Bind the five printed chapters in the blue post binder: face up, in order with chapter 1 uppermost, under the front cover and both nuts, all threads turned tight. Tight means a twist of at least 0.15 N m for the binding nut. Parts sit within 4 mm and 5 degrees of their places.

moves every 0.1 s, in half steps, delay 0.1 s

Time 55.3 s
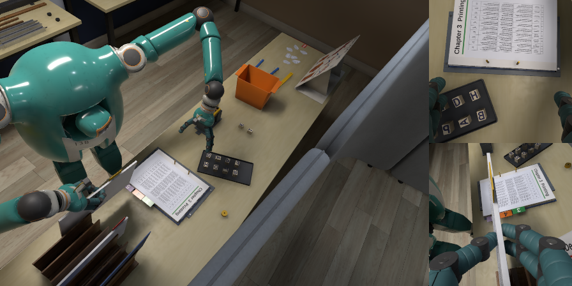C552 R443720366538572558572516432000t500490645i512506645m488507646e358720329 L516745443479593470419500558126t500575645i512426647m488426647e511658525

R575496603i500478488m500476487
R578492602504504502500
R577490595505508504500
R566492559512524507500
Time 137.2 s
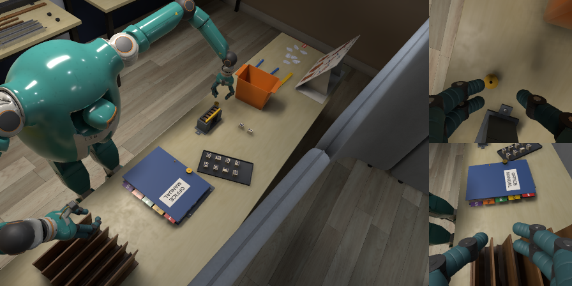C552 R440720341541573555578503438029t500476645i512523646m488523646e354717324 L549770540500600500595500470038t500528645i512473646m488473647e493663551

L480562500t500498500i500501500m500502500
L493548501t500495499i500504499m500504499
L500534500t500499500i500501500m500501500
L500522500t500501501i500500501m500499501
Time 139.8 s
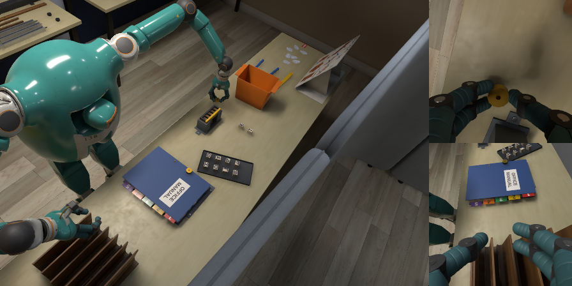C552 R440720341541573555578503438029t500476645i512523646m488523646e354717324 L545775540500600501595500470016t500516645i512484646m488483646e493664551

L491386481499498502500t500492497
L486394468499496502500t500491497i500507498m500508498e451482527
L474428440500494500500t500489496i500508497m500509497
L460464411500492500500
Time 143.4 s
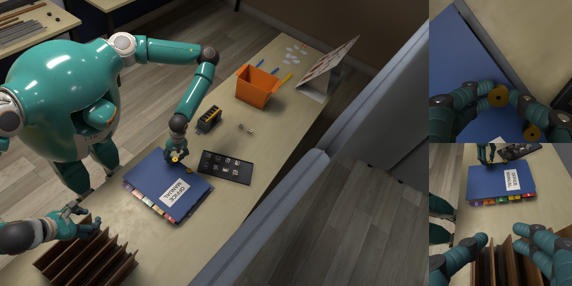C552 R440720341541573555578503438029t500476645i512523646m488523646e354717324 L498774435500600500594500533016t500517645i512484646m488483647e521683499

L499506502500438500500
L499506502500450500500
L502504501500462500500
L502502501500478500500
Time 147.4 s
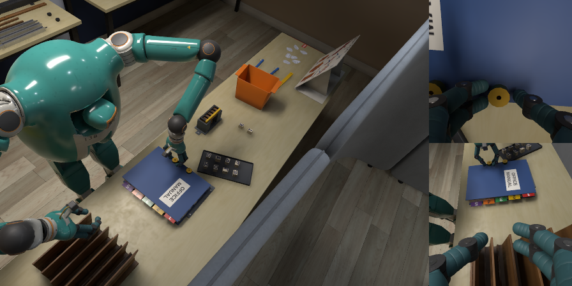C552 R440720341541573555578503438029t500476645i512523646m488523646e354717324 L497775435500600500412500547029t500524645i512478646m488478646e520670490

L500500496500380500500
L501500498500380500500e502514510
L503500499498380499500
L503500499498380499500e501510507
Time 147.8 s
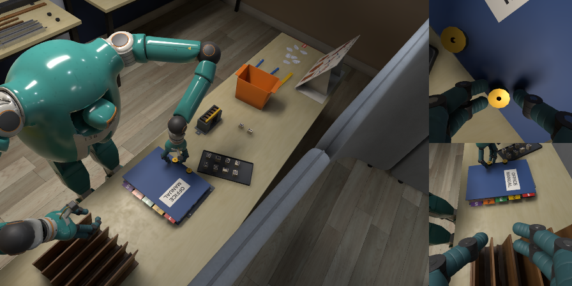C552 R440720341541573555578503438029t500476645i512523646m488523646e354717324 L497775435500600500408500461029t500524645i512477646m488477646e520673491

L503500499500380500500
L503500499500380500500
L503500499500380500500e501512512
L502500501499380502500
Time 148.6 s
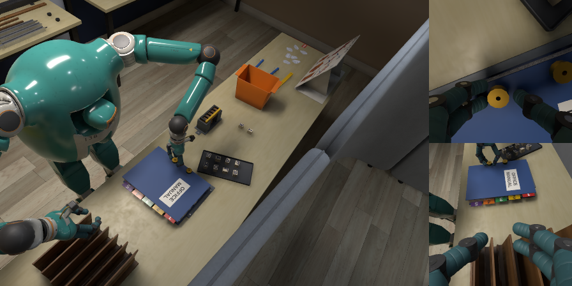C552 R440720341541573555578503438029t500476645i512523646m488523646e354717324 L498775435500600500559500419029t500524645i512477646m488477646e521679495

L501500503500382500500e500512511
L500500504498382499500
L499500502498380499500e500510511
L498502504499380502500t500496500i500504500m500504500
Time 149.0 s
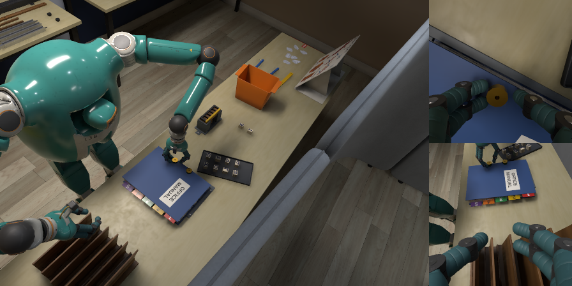C552 R440719341541573555578503438029t500476645i512523646m488523646e354717324 L498775435500600500600500495029t500524645i512477646m488477646e521682498

L499500502499380502500t500495500
L499500502500388500500i500504500m500504500e499512506
L500500500500430500500t500495500i500504500m500505500
L498500499500474500500t500495500i500501500m500499500
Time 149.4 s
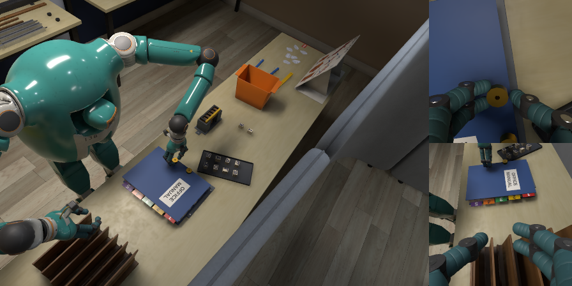C552 R440720341541573555578503438029t500476645i512523646m488523646e354717324 L498775436500600500571500570021t500519645i512481646m488481646e520685500

L500500500t500495500i500499500
Lt500497499i500503499m500504499
L500500500500510500500t500490495i500510497m500511497
L501500498500550500500t500483491i500517494m500516494
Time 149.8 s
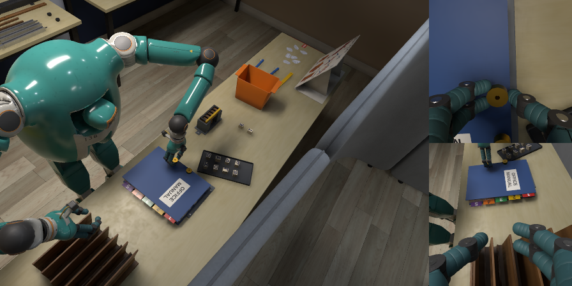C552 R440719341541573555578503438029t500476645i512523646m488523646e354717324 L498775436500600500568500573018t500516646i512481646m488481646e520685500

L501500498500594500500i500515494m500514495e501486492
L501500498500616500500t500488495i500510497m500510497
L501498498500620500500
L501498498501620498500t500487494i500511496m500511496e500484489
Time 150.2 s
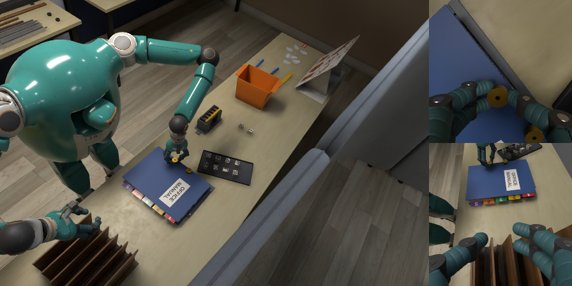C552 R440720341541573555578503438029t500476645i512523646m488523646e354717323 L498775435500600500599500513015t500515645i512484646m488483646e521683498

L501500498501620498500t500487495i500510497m500510497
L499500497500620500500t500487494i500511496m500511496e499482487
L499498497500620500500t500488495i500510497m500510497
L498498499501620498500
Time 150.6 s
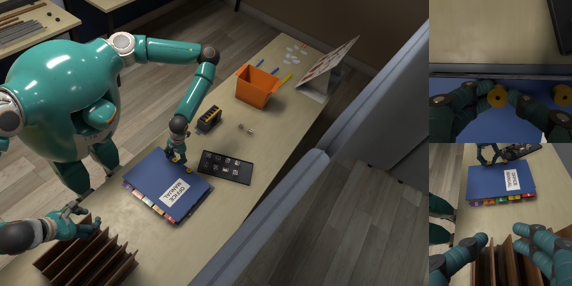C552 R440719341541573555578503438029t500476645i512523646m488523646e354717324 L498775435500600500572500431015t500515645i512484646m488483646e521680496

L498500499501620498500
L498500499501620498500e499484487
L500498500500620500500i500510496
L500498500500620500500t500486494m500510496
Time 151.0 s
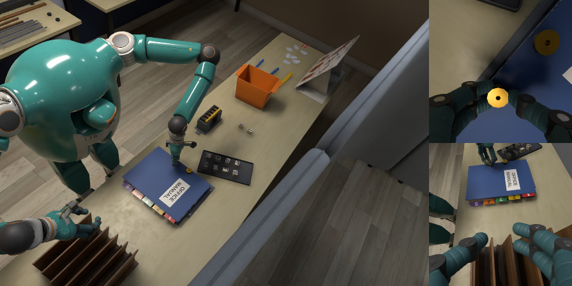C552 R440719341541573555578503438029t500476645i512523646m488523646e354717324 L497775434500600500491500400015t500516645i512484646m488483646e521677494

L500500500500620500500t500484493i500512495m500512495e500484489
L499498502501620498500t500482492i500513495m500514495
L499498502501620498500t500481491i500514495m500514495
L499498502500620500500e497484492
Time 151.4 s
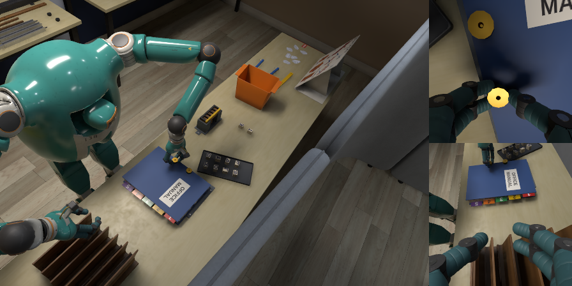C552 R440720341541573555578503438029t500476645i512523646m488523646e354717323 L497775435500600500417500445014t500516645i512485646m488484646e521674492

L499498502500620500500
L501498503500620500500
L501498503500620500500e498484490
L502498501501620498500
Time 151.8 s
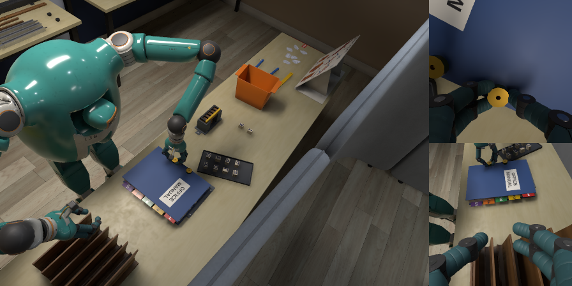C552 R440720341541573555578503438029t500476645i512523646m488523646e354717324 L496775435500600500405500531014t500516645i512485646m488484646e520672490

L502498501501620498500
L502498501500620500500e497484492
L502498501502620501500t500485494i500510496m500510496
L502498501500620500500t500495498i500504499m500504499
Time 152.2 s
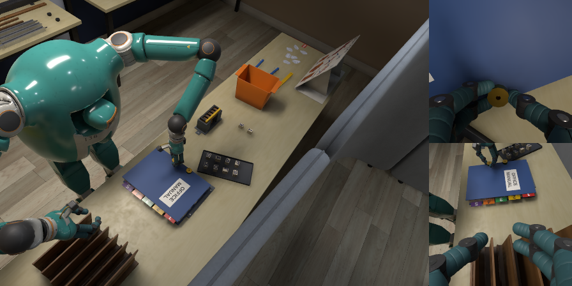C552 R440719341541573555578503438029t500476645i512523646m488523646e354717323 L497775436500600500465500594014t500516645i512485646m488484646e520668488

L502498501500604500500t500501500i500499500m500499500e497486492
L500498500500522500500t500502500i500498500m500498500
L498500499500432500500t500503500i500497500m500497500
L498500499500388500500t500504500i500496500m500496500e503512508
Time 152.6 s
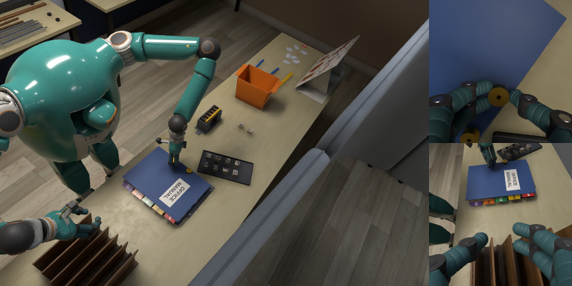C552 R440720341541573555578503438029t500476645i512523646m488523646e354717324 L497775436500600500504500600019t500518645i512482646m488482647e519666487

L498500499500380500500t500505500i500495500m500495500
L498500499500380500500m500497500
L498502499500380500500e503514508
L499500497499380502500
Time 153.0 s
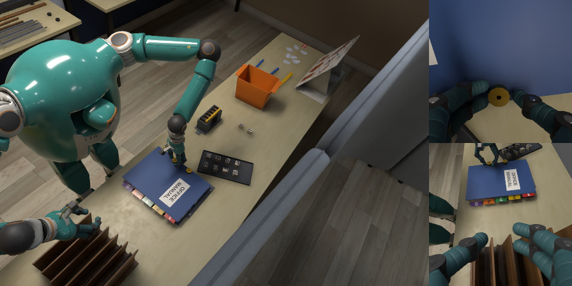C552 R440720341541573555578503438029t500476645i512523646m488523646e354717324 L497775435500600500425500566029t500523645i512478647m488478647e520669489

L500500496497380501500
L501500498500380500500e501512507
L501500498500380500500
L502500496500380500500
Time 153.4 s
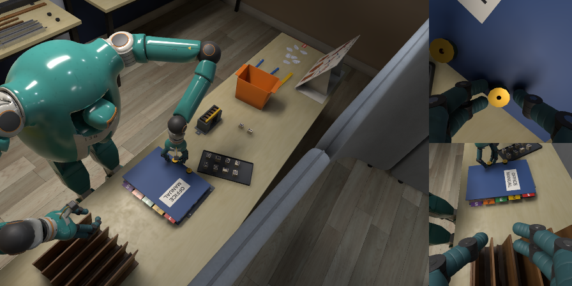C552 R440719341541573555578503438029t500476645i512523646m488523646e354717323 L497775435500600500402500482029t500524645i512477647m488478647e520672491

L503502499500380500500e500512509
L503500499498380499500
L503498499498380499500
L502502501499380502500e502512510
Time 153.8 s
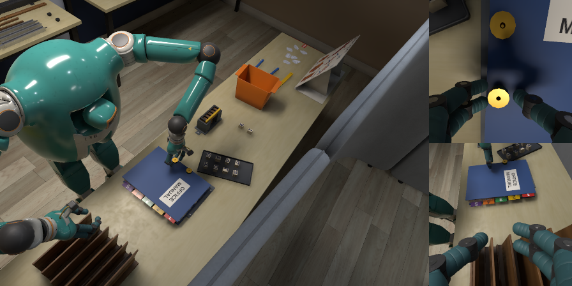C552 R440719341541573555578503438029t500476645i512523646m488523646e354717324 L497775435500600500452500412029t500524645i512477647m488478647e520675492

L504500500500382500500
L504500502500380500500
L502498501500380500500e500512511
L501500503500380500500
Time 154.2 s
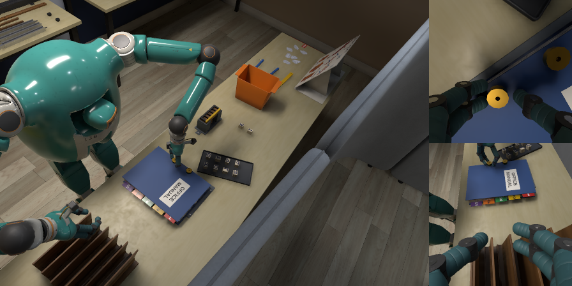C552 R440720341541573555578503438029t500476645i512523646m488523646e354717324 L498775435500600500539500408029t500524645i512477647m488478647e521678495

L501500503500380500500e500510509
L501502503498380499500
L499500502498380499500
L498500504499380502500e500510511
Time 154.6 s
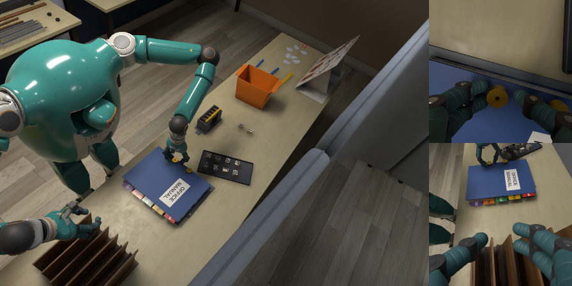C552 R440720341541573555578503438029t500476645i512523646m488523646e354717324 L498775435500600500596500473029t500524645i512477647m488478647e521681497

L498500504499382502500t500496500i500504500m500504500
L499500502500380500500t500495500i500505500m500505500
L499500502500388500500t500495500i500505500m500505500e499512508
L500500500500430500500t500495500i500505500m500505500
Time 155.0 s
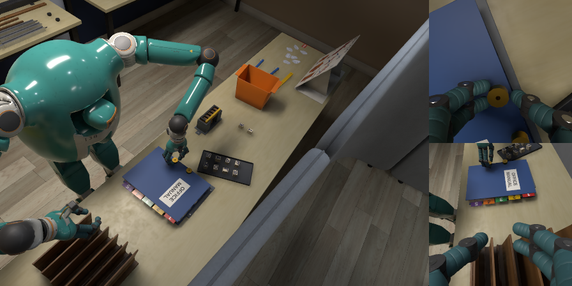C552 R440720341541573555578503438029t500476645i512523646m488523646e354717324 L498775436500600500582500558023t500520645i512480647m488481647e520684499

L500500500500474500500t500495500i500502500m500501500
Lt500498500i500500499
Lt500493497i500506498m500507498
L500500500500510500500t500486493i500513495m500514495
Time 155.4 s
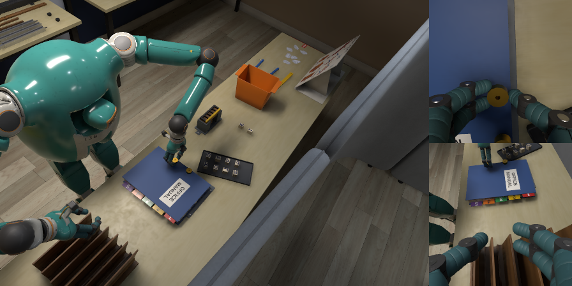C552 R440720341541573555578503438029t500476645i512523646m488523646e354717324 L498775436500600500568500574019t500517646i512481647m488481647e520685500

L501500498500550500500t500480490i500518493m500518492
L501500498500594500500t500484493i500515495m500515494
L501498498500614500500t500488495i500510497m500511496e502482490
L501498498500620500500
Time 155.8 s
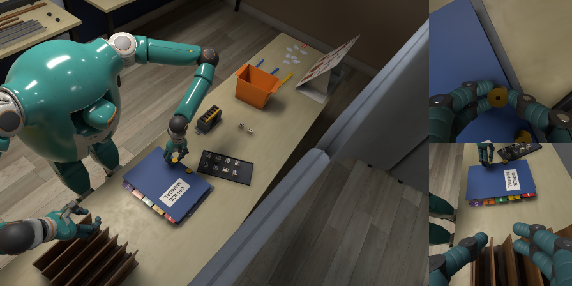C552 R440720341541573555578503438029t500476645i512523646m488523646e354717324 L498775436500600500594500534014t500516645i512484646m488484646e520684499

L501498498501620498500
L501498498501620498500e499484488
L501500498500620500500
L499498497500620500500t500486494i500511496m500512496e500482489
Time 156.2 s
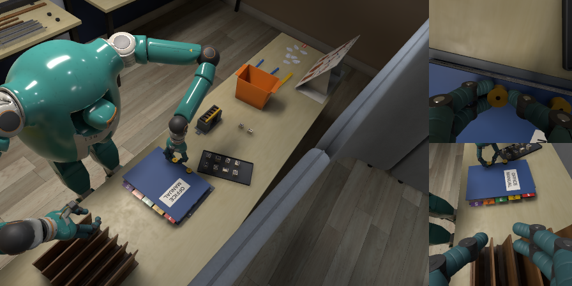C552 R440719341541573555578503438029t500476645i512523646m488523646e354717323 L498775435500600500586500448015t500516645i512484646m488483646e521681497

L499498497501620498500t500484493i500512495m500514495
L499498497501620498500t500482492i500514495m500515494
L498498499500620500500t500487495i500510497m500511496e499484488
L498498499500620500500t500487494i500510496m500512495
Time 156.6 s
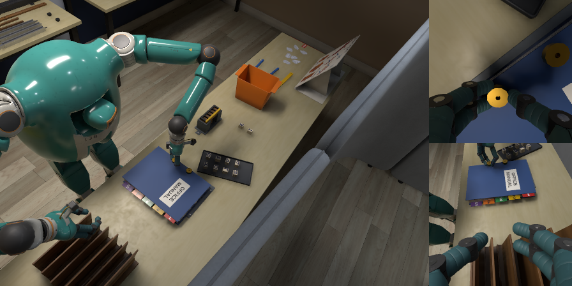C552 R440720341541573555578503438029t500476645i512523646m488523646e354717323 L497775435500600500513500401014t500516645i512484646m488484646e521678495

L498498499500620500500t500486494m500512496
L499498502501620498500t500487494i500509496m500511496e499484488
L499498502501620498500i500509497
L499498502500620500500t500485493i500511496m500512495
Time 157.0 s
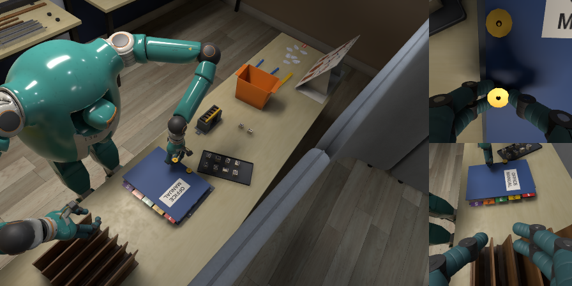C552 R440720341541573555578503438029t500476645i512523646m488523646e354717324 L497775435500600500431500428015t500516645i512484646m488484646e521675492

L499498502500620500500t500483492i500512496m500514495e498484490
L499498502500620500500t500481491i500514495m500515494
L499498502501620498500
L501498503501620498500e498484490
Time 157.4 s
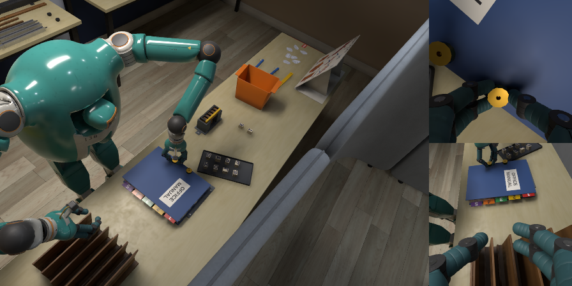C552 R440720341541573555578503438029t500476645i512523646m488523646e354717324 L496775435500600500400500509014t500516645i512485646m488484646e520672490

L501498503502620501500t500483493i500511496m500513495
L501498503502620501500t500486494i500509497m500511496
L502498501500620500500t500484493i500511496m500513495e496484489
L504498502501620498500t500490496i500507497m500508497
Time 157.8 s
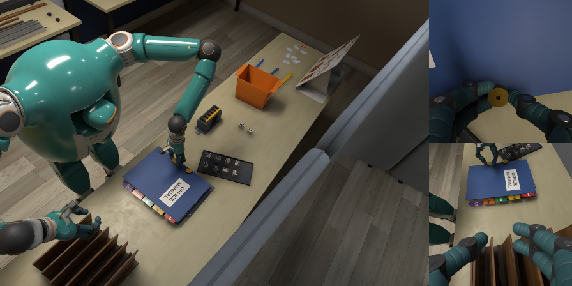C552 R440720341541573555578503438029t500476645i512523646m488523646e354717323 L497775436500600500445500584015t500516645i512485646m488484646e520669489

L504498502501620498500t500496499i500503499m500503499
L502498501500604500500t500501500i500499500m500499500e497486492
L500498500500520500500t500502500i500498500m500498500
L498500499500432500500t500503500i500497500m500497500
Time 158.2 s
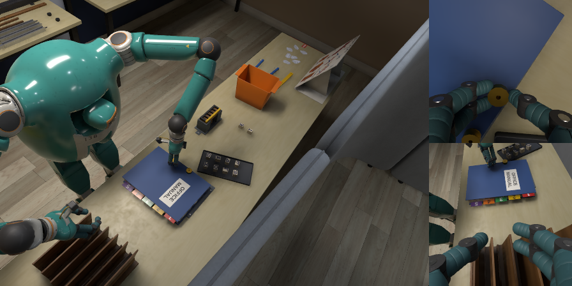C552 R440719341541573555578503438029t500476645i512523646m488523646e354717324 L497775436500600500517500598018t500518645i512483647m488483647e519666487

L498500499500390500500t500504500i500496500m500496500e503514508
L498500499499382502500t500505500i500495500m500496500
L498500499499380502500
L498502499500380500500t500502500i500498500m500498500e502512505
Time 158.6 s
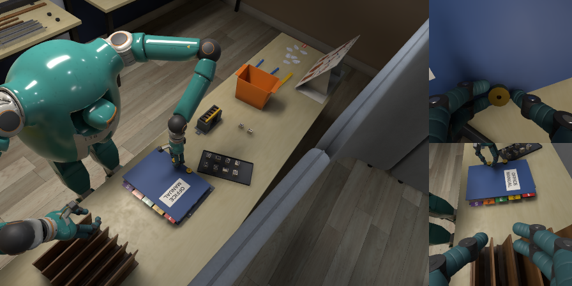C552 R440720341541573555578503438029t500476645i512523646m488523646e354717324 L497775436500600500442500581027t500523645i512478647m488479647e520668488

L501502498500380500500
L500500496500380500500
L501500498500380500500e501512507
L501500498498380499500
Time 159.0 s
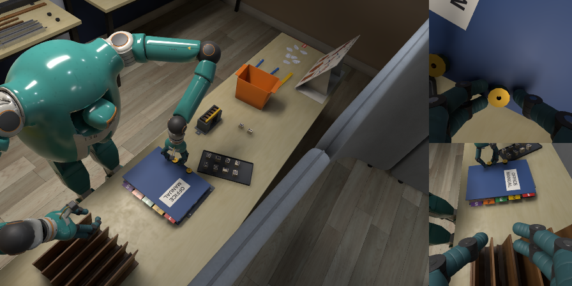C552 R440720341541573555578503438029t500476645i512523646m488523646e354717324 L497775435500600501400500505029t500524645i512477647m488477647e520672490

L501500498498380499500
L501500498499380502500e502512510
L503498497499380502500
L503500499500382500500t500496500i500504500m500504500
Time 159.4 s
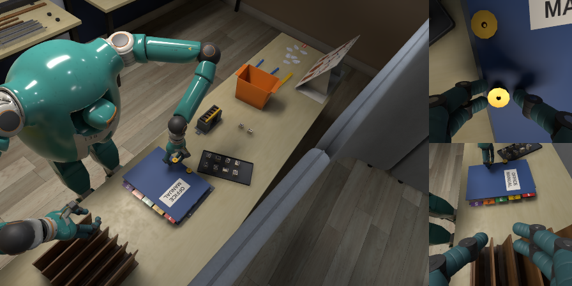C552 R440720341541573555578503438029t500476645i512523646m488523646e354717324 L497775435500600500434500425029t500524645i512477647m488477647e520675492

L502500501500380500500t500495500i500505500m500505500e500512509
L502500501500388500500i500505500m500505500
L502500501500430500500t500495500i500505500m500505500
L500500500500476500500t500495500i500505500m500505500
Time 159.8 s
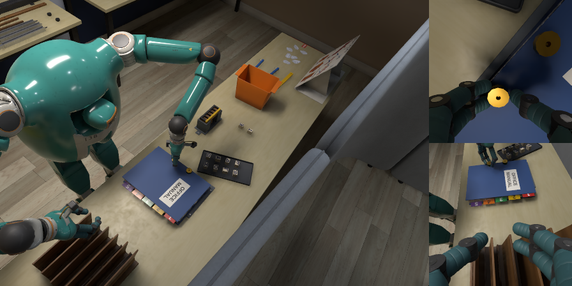C552 R440719341541573555578503438029t500476645i512523646m488523646e354717324 L497775435500600500510500401021t500519645i512482647m488481647e521677494

Lt500501500i500502500m500501500
Lt500493497i500505498m500507497
L500500500500508500500t500485493i500511495m500513495
L501500498500550500500t500478490i500516493m500517493
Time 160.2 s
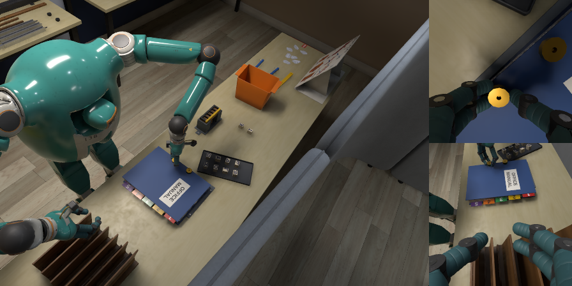C552 R440720341541573555578503438029t500476645i512523646m488523646e354717324 L497775435500600500514500401018t500518645i512484647m488483647e521678494

L499500497500594500500e500486491
L498498499500616500500i500514495m500517493
L497498501500620500500i500513495
L497498503500620500500t500483492i500510496m500515494e500484491
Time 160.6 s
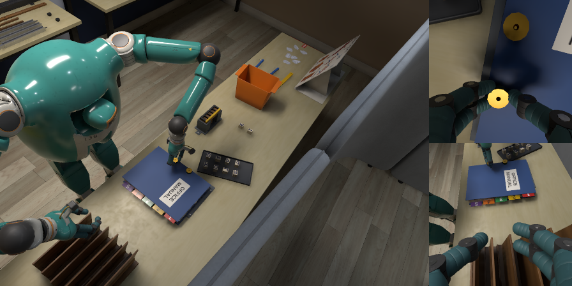C552 R440719341541573555578503438029t500476645i512523646m488523646e354717324 L497775434500600500447500415015t500517645i512486645m488483646e521676493

L497498503500620500500t500487495i500507498m500512496
L498498504501620498500t500485494i500508497m500513495e498482490
L498498504500620500500t500483493i500510496m500515494
L500500504500620500500t500481491i500512495m500516493
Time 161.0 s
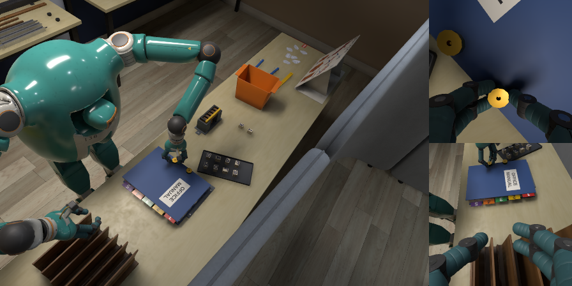C552 R440719341541573555578503438029t500476645i512523646m488523646e354717324 L497775435500600500401500488015t500517645i512485646m488483646e520673491

L500500504500620500500t500480491i500513495m500517493e498484490
L502498505501620498500
L503498503501620498500
L503498503501620498500
